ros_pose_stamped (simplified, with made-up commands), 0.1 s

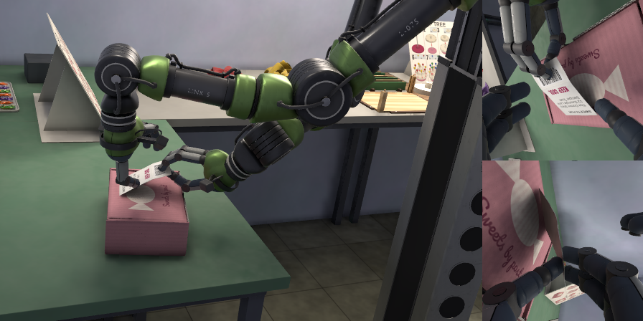R 565 40 127, 88 -44 -19, 23 4 97, 0, tips 0 -6 144, 12 6 146, -12 5 146. L 619 101 163, -35 -62 -71, 35 62 -71, 66, tips 0 42 146, 12 -41 146, -12 -41 147. Base. Camera 662 1207 650, -19 -90 -38, -98 16 13
right_pose: {position: {x: 0.5651, y: 0.0396, z: 0.1269}, orientation: {x: 0.626, y: 0.450, z: 0.297, w: 0.564}}
right_gripper: {position: 0.0000}
right_thumb: {thumb_x: 0.0000, thumb_y: -0.0061, thumb_z: 0.1440}
right_index: {index_x: 0.0115, index_y: 0.0057, index_z: 0.1457}
right_middle: {middle_x: -0.0115, middle_y: 0.0053, middle_z: 0.1462}
left_pose: {position: {x: 0.6193, y: 0.1009, z: 0.1634}, orientation: {x: -0.235, y: -0.893, z: 0.370, w: 0.099}}
left_gripper: {position: 0.0663}
left_thumb: {thumb_x: 0.0000, thumb_y: 0.0424, thumb_z: 0.1457}
left_index: {index_x: 0.0115, index_y: -0.0411, index_z: 0.1465}
left_middle: {middle_x: -0.0115, middle_y: -0.0408, middle_z: 0.1467}
base: {forward: 0.0000, left: 0.0000, turn_left: 0.000}

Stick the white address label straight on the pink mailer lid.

right_pose: {position: {x: 0.5602, y: 0.0394, z: 0.1192}, orientation: {x: 0.639, y: 0.478, z: 0.264, w: 0.541}}
right_thumb: {thumb_x: 0.0000, thumb_y: 0.0107, thumb_z: 0.1352}
right_index: {index_x: 0.0115, index_y: -0.0100, index_z: 0.1379}
right_middle: {middle_x: -0.0115, middle_y: -0.0114, middle_z: 0.1381}
left_pose: {position: {x: 0.6141, y: 0.0763, z: 0.1555}, orientation: {x: -0.234, y: -0.893, z: 0.371, w: 0.099}}
left_gripper: {position: 0.0662}
left_thumb: {thumb_x: 0.0000, thumb_y: 0.0427, thumb_z: 0.1457}
left_index: {index_x: 0.0115, index_y: -0.0406, index_z: 0.1464}
left_middle: {middle_x: -0.0115, middle_y: -0.0415, middle_z: 0.1467}
base: {forward: 0.0001, left: 0.0000, turn_left: 0.000}
